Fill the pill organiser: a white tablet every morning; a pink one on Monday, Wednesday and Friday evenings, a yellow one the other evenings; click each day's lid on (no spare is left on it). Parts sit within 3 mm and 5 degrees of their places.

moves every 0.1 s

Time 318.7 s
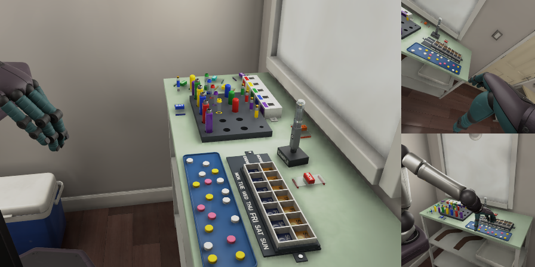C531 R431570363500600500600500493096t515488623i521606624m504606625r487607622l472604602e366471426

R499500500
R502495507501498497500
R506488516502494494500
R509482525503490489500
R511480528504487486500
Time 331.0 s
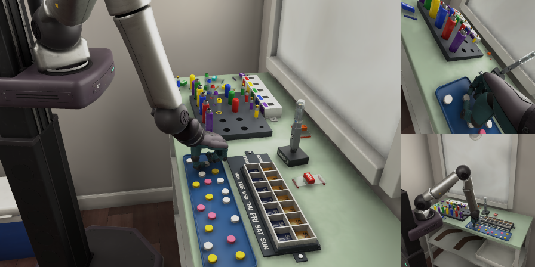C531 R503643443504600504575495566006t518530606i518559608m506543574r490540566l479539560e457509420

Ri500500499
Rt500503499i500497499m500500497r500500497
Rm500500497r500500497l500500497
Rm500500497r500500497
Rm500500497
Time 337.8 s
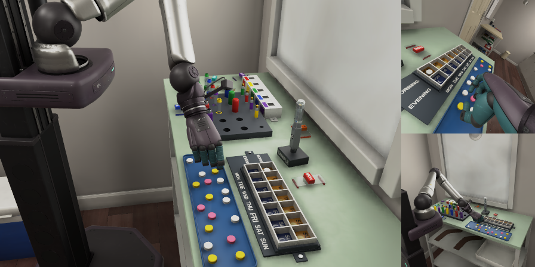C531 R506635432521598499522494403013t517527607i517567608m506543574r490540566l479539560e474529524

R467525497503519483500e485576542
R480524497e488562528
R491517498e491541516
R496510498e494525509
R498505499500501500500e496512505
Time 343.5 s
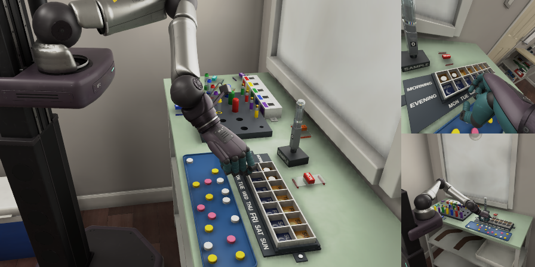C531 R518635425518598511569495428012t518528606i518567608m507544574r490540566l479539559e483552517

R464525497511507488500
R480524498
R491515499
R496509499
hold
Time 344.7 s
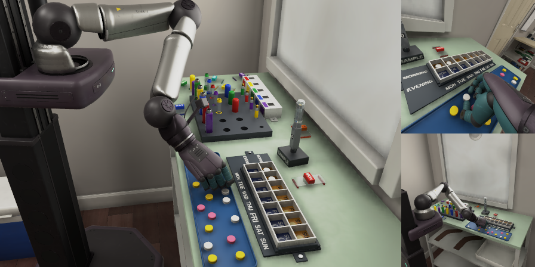C531 R510643425529594519564495424008t518530606i518563608m507544574r490540566l479539559e486560512

Rt500502500i501495500
Rt500502500i501495500
Rt500498500i501495500
R499500500t500499500i500499499r500500499
R499498500t500502499i500498498m500500497r500500497l500501498
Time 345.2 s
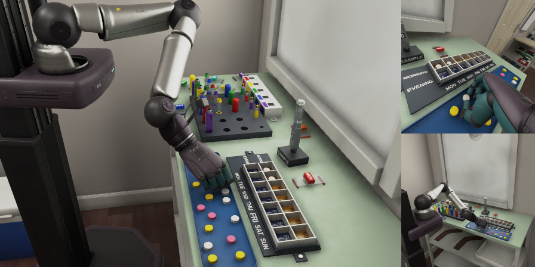C531 R510643425529594519564495424006t518530606i519558608m507544574r490540566l479539559e486560512

R500487500499500501500l501500497
R504474498497499503500t500503499i500497499m500500497r500500497
R522467494492495509500m500500497r500500497l501500498
R541468489487491514500m500500497r500500497l500501498
R560477485482488518500m500500497
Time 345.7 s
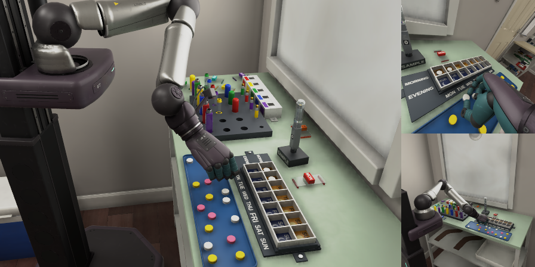C531 R515636424522597514568495427005t518532607i518560608m507544569r490540562l479539556e485552514

R570486482479487519500i501496498m500500497r500501498l500501498e500493499
R574497480478487518500e504506494
R571505481478488516500e507515488
R553513485484492511500r500501499e508520486
R533518491e506519489
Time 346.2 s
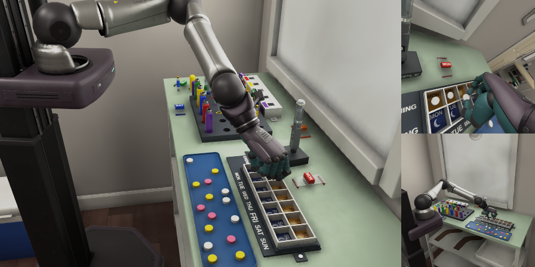C531 R540635416498599489580495440004t518532607i518560608m507544566r490541560l479540554e486553512

R515516495496498502500
R505511498
hold
hold
hold
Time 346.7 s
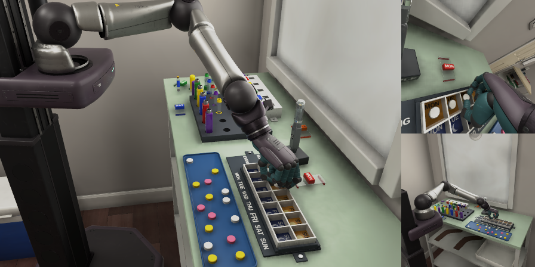C531 R544639415496599486581495441004t518532607i518560608m507544566r490541559l479540554e487557510

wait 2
Rt500501499i500498499
Rt500499500i500499500
Rt500498500i500502500
Rt500495501i500505500
Rt500493501i499508499m500500502r500500502l500500502
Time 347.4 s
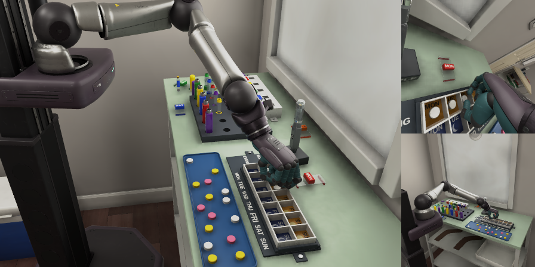C531 R544639415496599486581495441007t518531606i518561608m507544566r490541559l479540554e487557510

Rt500493502m500500505r500500503
Rt500494501i499504500m500500506r500500503
Rt500494500m500500505r499500503l500500502
hold
Ri500499500m499500502r500500502l500500502
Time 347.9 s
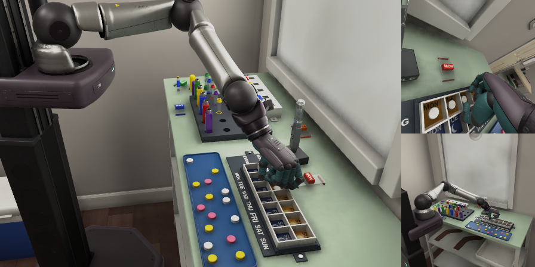C531 R544639414496599486581495441014t516526605i517567608m507544573r490541564l478540557e487557510

R498496501t500498501r500499503l501499503
R498490501t501501500i501497499m500500499r500499500l501499501
R494485500m500500497r500500497l501500498
R485484496501501499500t500502499i500497499r500500497
R471489491506505495500t500501501i499502501m500500502r500500502l500500502
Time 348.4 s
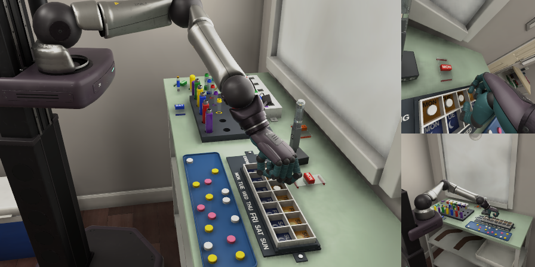C531 R542635414497599486581495441012t517527605i518564607m506543571r490540563l479540556e487554510

R454493485513512489500t500500501r500500502l500499503e503489492
R440497481519518483500m500500502r500500502e506491485
R432499478522522479500m500500501r500500501e509494478
R435506480521522478500
R442518482518520479500
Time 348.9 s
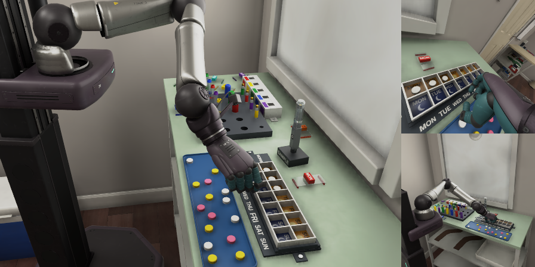C531 R521635408519598509563495422013t517527606i517567608m506543574r490540566l479539559e489551505

R456526487513515484500
R472527491
R486520495
R494512498
R498506499
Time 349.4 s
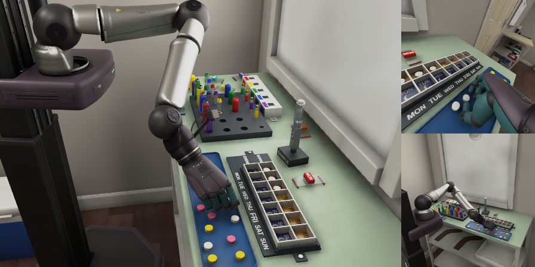C531 R512643406531594515554495416013t517527606i517567608m506543574r490540566l479539559e492558498

hold
R499501500
hold
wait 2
Rt501505500i501495500
R499499500500500499500
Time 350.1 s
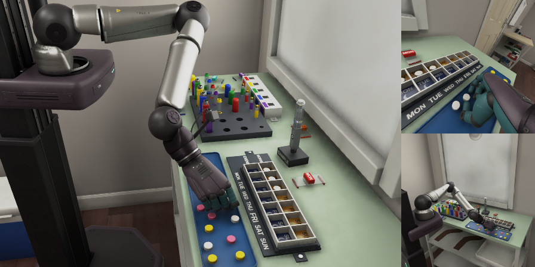C531 R512643406531594515554495416010t518529606i518565608m506543574r490540566l479539559e492558498

Rt500504500i500495500
Rt500502500i501495500
R499500500i501495500
Rt500498500i501495500
Ri500499499
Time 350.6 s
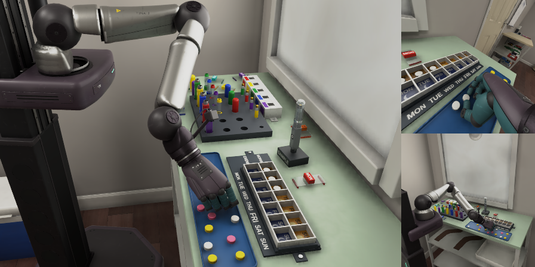C531 R512643406532594514554495416005t518531607i519559609m506543574r490540566l479539559e492559498

R499498500t500502498i500497498m500500498r500500499l500500499
R500488500499499501500m500500497r500500497l501500497
R504476500498497504500t500504499i500497499m500500497
R521468500493492510500t500502499m500500497r500500497
R540467500488486516500t500501499m500500497r500500497l500501498
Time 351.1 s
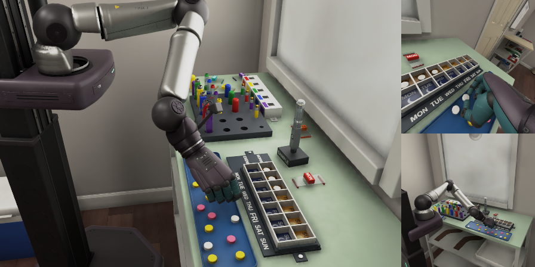C531 R515637406526596513557495418004t518532607i518559608m506543570r490540562l479539557e491554499

R559475500483481520500r500501498e494487516
R569485500480479521500m500500498
R572498500479479520500
R568508500480481517500
R551514500485487511500
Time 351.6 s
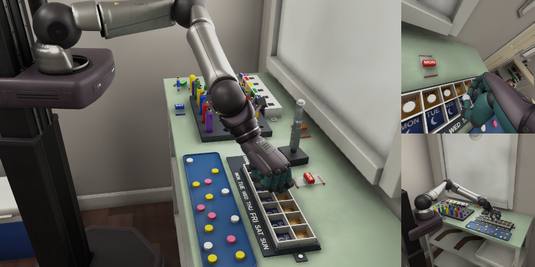C531 R540634405499600491578496438004t518532606i518559608m506543568r490541561l479540555e490553503

R531517500
R514514500r500501499l500500499
R504510500i501496498
Re500507500
hold
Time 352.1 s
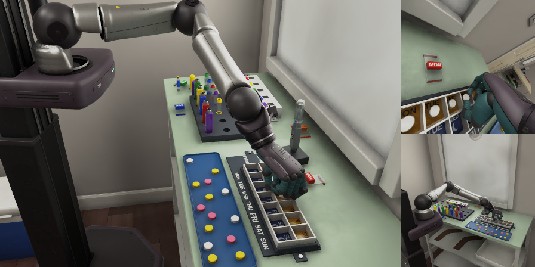C531 R545639405496599486581495441004t518532606i518559608m506543568r490542560l478540554e490557502

hold
hold
hold
Rt500501500i501497499
Rt500501500i500499500
Rt500499500i500501500
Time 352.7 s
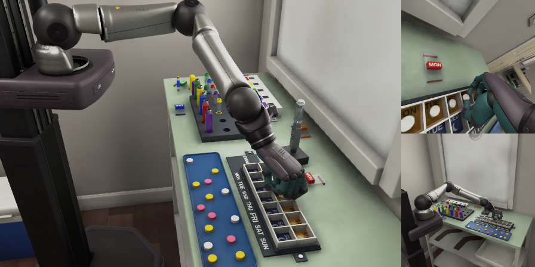C531 R545639405496599486581495441004t518532606i519559609m506543568r490542560l478540554e490558502

Rt500496500i499503499
Rt500494500i500505499
Rt500492502i499507500m500500503r500500502l500500502
Rt499492502i499505500m500500504r500498503l501499503
R499500500m500500505r500499505
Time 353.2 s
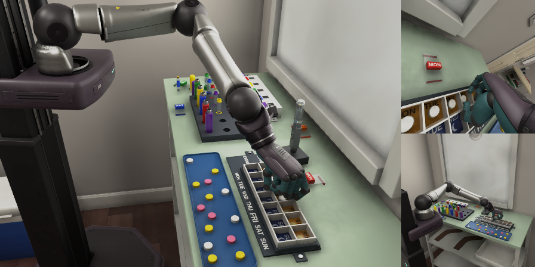C531 R545639405496599486581495441011t517528606i518565608m506543570r490541562l479540556e490558502

Rt500493501r500499503l501499502
Rt501493501i500501500m500500502r500500502l500500502
R498498501t500497501i500499500r500500502l500500502
R498493501t501500500i500497499m500500499r500500499l500501500
R497487501m500500497r500500497l500501498
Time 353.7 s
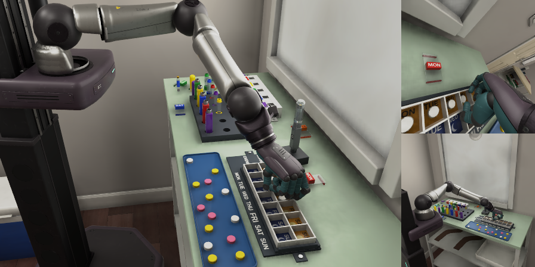C531 R545638405496599486581495441012t517527606i518565607m506543573r490540565l479539559e490558502

R491484503t501501500
R481486504502503498500t500500501i500503501m500500502r500500502l500500501
R468491506506511494500m500500502r500500502e495487512
R456495508511519490500m500500502e494484514
R449497510515526486500m500501501r500500501l500500501e493483515
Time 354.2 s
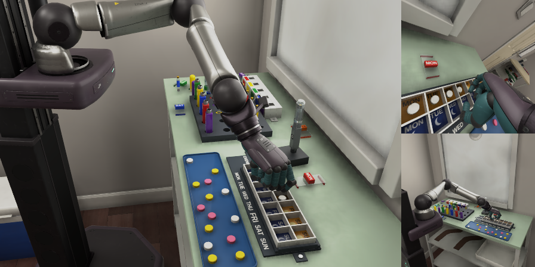C531 R536634408502600493573494432013t517527607i518567608m506543573r490540565l479539559e489553506

R445499511516529483500
R445500512515531480500m500500501
R445503512514531480500
R451514511511527481500
R458524509508522484500
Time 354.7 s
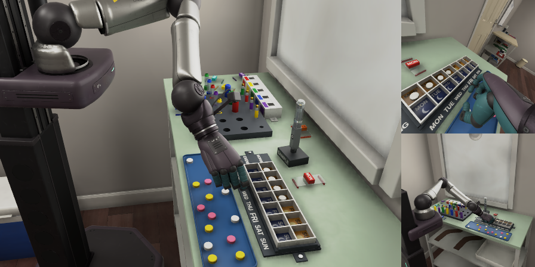C531 R517636413527596506539495408013t517527607i518567608m506543574r490540566l478539559e486549512

R472528505505514490500
R484523502
R493515500501504498500
R497509500
hold
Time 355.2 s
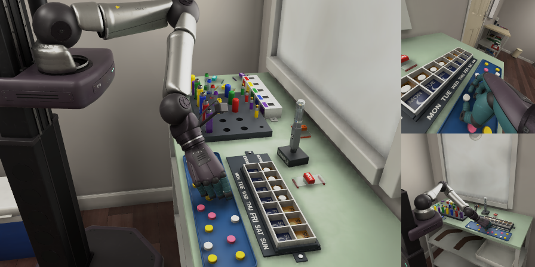C531 R512643414534594506530495405013t517527607i518567608m506543574r490540566l478539559e484558515

R499501499500500500500
hold
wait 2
Rt500505500i500495500
R499500499
Ri500495500
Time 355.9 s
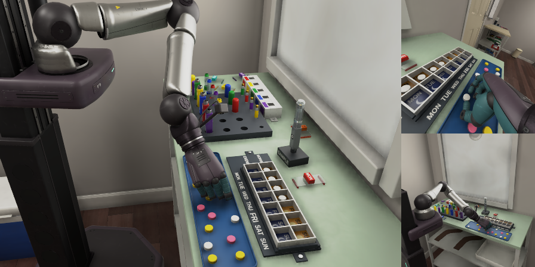C531 R512643414534594506530495405008t517530607i518564608m506543574r490540566l478539559e484558515

Rt500502500i500495500
Ri501495500
Rt500497500i501495500
Rt500499499i500499499
Rt500502498i500498498m500500497r500500498l501500498
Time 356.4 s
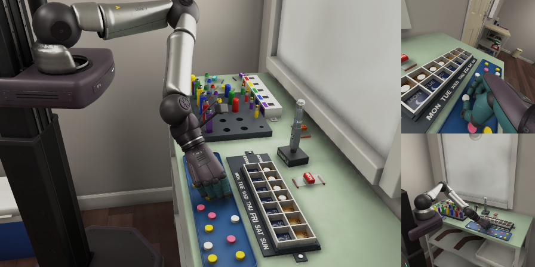C531 R512643414534594506530495405006t517530607i519558608m506543574r490540566l478539559e484558515

Rt500504498i500497498r500500497
Rm500500497l501500497
Rm500500497r500500497
Rm500500497r500500497l500500498
Rm500500497l500500498
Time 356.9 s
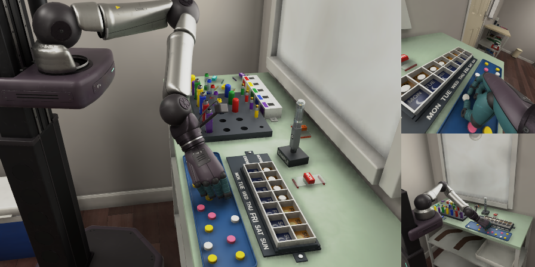C531 R512643414534594506530495405004t517532606i518559608m507543569r491540562l479539556e484558515

Rm500500497r499501498
R499494499500499500500
R499484499500498501500t500502499m500501498l500501499
R508474495498493505500
R522467489495486510500
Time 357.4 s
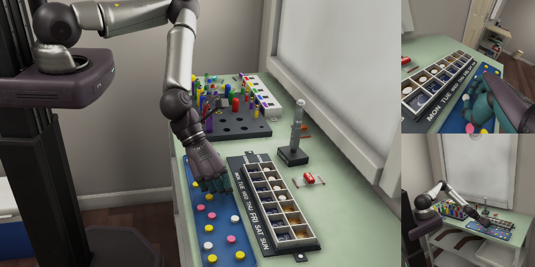C531 R513639414531595506533495406005t517532607i518559608m507544566r490541560l479540554e485555515

R538470481492478516500
R550478474490473519500
R558487469487471520500
R561494468485470519500
R561501469484471517500e513523468
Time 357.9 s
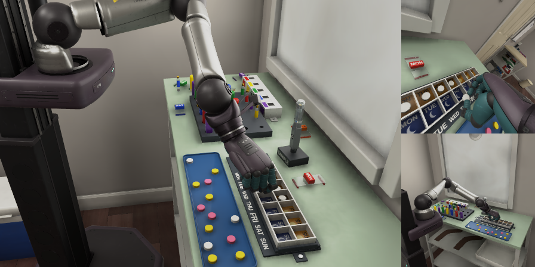C531 R532632403506600498565495425005t517532607i518559608m507544566r490541560l479540554e489549504

R557509471485474514500e512530468
R545515477488480510500e509531472
R529519485
R515516492496494503500
R506511497
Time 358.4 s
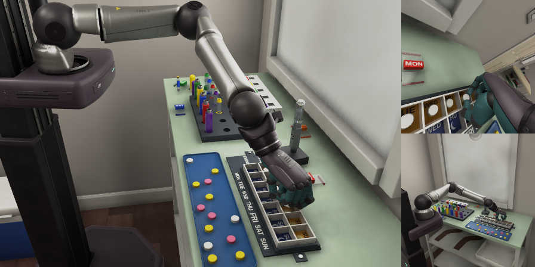C531 R546638396496599486581495441005t517532607i518559608m507544566r490541560l479540554e492558494

hold
hold
R499500500500500499500
hold
hold
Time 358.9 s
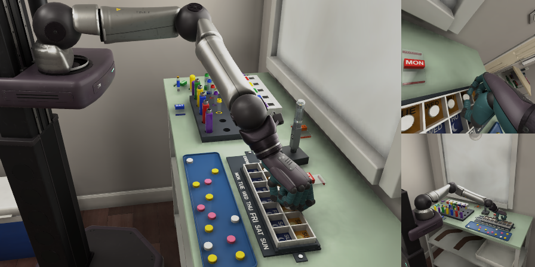C531 R547639396496599485581495441005t517532607i518559608m507544566r490541560l479540554e493559493

hold
hold
Rt500501499i500498499
Rt501500500i500499500
Rt500498500i500502500
Rt500495501i500505500
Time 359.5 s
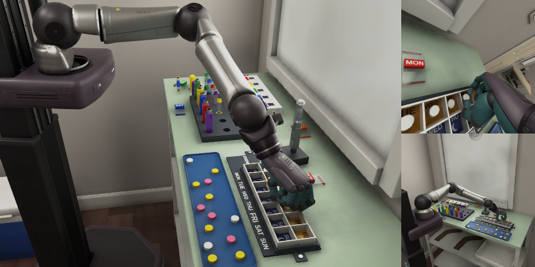C531 R547639396496599486581495441006t517532606i518560608m507544566r490541560l479540554e493559493

Rt499492501i499508499m500500502r500500502l500500501
Rt500492501m500499505l500499503
Ri499503500m500500506l500499504
R498501500t501494500m500500505r500500502l501499504
R498500500m500500504r500500502
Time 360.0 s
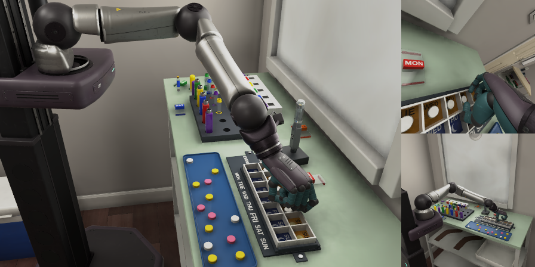C531 R547639395496599485581494441014t517527606i517567608m507544572r490541562l478539558e493559493

Rt500497501r500499504
R498496501t500500501i500497499m500500501r500499502
R498490501t500501500m500500497r500500499l500500498
R493486500501501499500t501501500r500500497
R483485497502503498500t501500500i500502500m500500501r500500501l500500501
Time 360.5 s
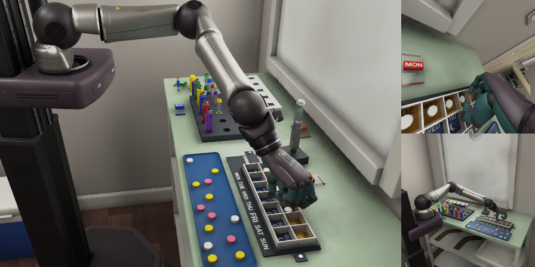C531 R546636396497599486581494441011t517528606i518564607m507544571r490540563l478539557e493558494

R469489494506508495500e500488500
R455493491513516489500r500500502e501483494
R445496488518523483500r500500501e502483489
R438498487520528479500r500500501e502482487
R439506488519529478500e503492484
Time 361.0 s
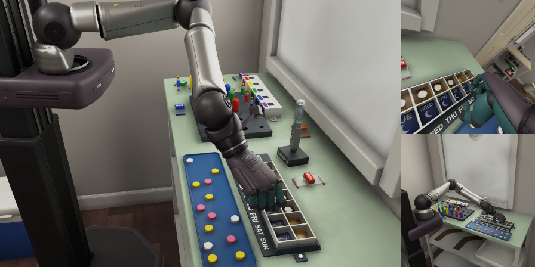C531 R529634393513599503562494422013t518527606i518567607m507544574r490540566l479539560e493552492

R443518490516527478500
R456525493512521482500
R472527495
R486521497
R494514499501503498500
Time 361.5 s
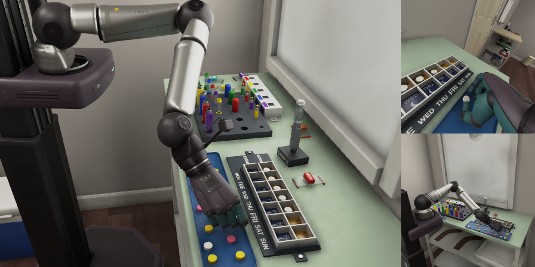C531 R516642391533594510543495410013t518527606i518567607m507544574r490540566l479539560e494556487

hold
hold
hold
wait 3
Rt500505500i500495500
hold
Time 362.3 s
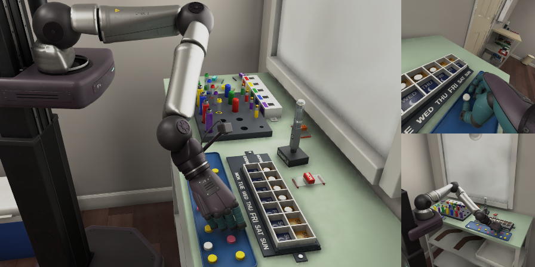C531 R516644391533594510542495409012t518528606i518566607m507544574r490540566l479539560e494557487

hold
Ri501495500
Rt500501500i501495500
Rt500497500
R499499500t500499500i500499500
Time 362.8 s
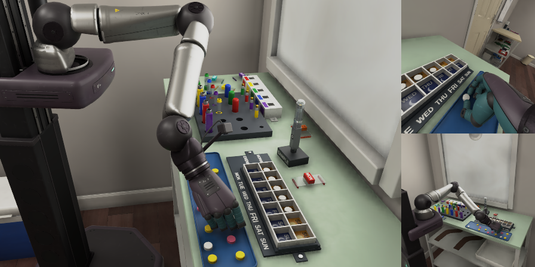C531 R516643391533594510542495409005t518531606i519559608m507544574r490540566l479539560e494557487

R500497500500499500500t500502499i500498499m500500498r500500498l500500498
R500487500499498502500t500504499i500498499m500500497r500500497l501500497
R504476499498496504500i500497499m500500497
R520468497494488510500i501496498m500500497r500500497l501501497
R539468495490480517500m500500497r500500497
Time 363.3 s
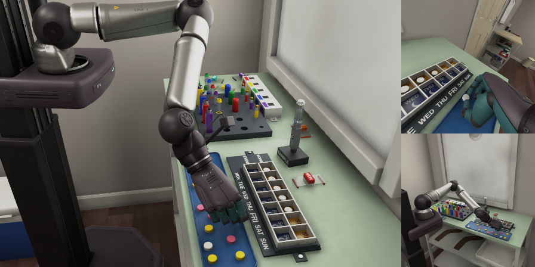C531 R517638391529595510546495411004t518532607i518559608m507544571r490540563l479539557e494553487

R557475493485474521500m500500497l500500498e499492503
R567486492481472523500m500500497r500501498l500500498e501508498
R570498493480472521500e503523496
R567508494481475518500
R549517496486482512500r500501499l500501499
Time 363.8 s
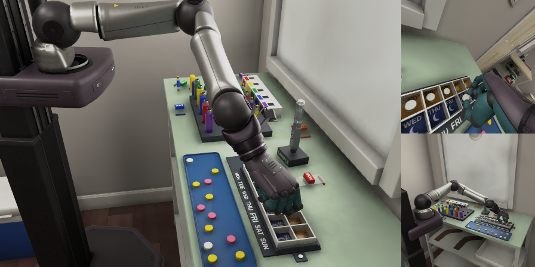C531 R541634387500600493575495434004t518532607i519559608m507544567r490541560l479540554e494555487

R529518497
R513515499
hold
R501504500
hold
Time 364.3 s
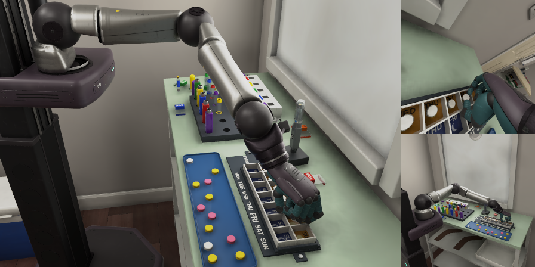C531 R548639386496599486581495441004t518532607i519559608m507544567r490541559l478541553e494560484

hold
hold
Ri500497499l500500501
Rr500500501
Rm500500501
Rt500501499i501496498l501499501
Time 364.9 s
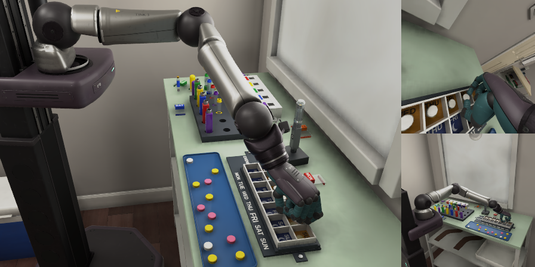C531 R548639386496599486581495441004t518532607i518560609m507544567r490541560l478541554e494560484

hold
hold
Ri500498499
Rt500501500i499500500l500501500
Rt500498500i499502500
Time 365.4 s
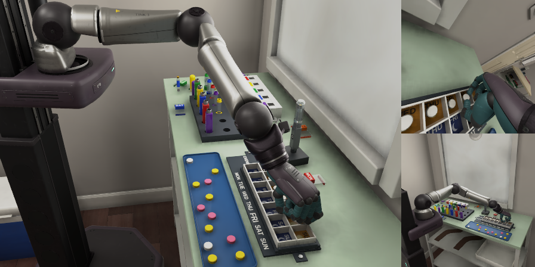C531 R548639386496599486581495441004t518532606i518560609m507544568r490541560l479540555e494560484

Rt500495501i500505500
Rt499492501i499508499m500500501r500500501l500499501
Rt500492501i500506499m500500504r500500502l500500502
Rt500493501m500500505r500500503l500500502
Rt500494501i500501500l500500502
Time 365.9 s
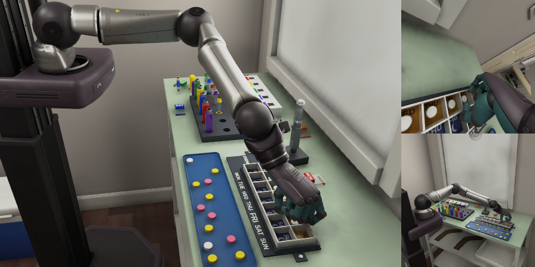C531 R548639386496599486581495441013t517527606i518567608m507544571r490541562l478541556e494560484

Rt500494501m499500503r500500502
Rt500498500i500499499r500499503l501499503
R498496501t500501500i500497499m500500499r500499500l501499500
R498490501m500500497r500500497l501500498
R494485505500499500500r500500497
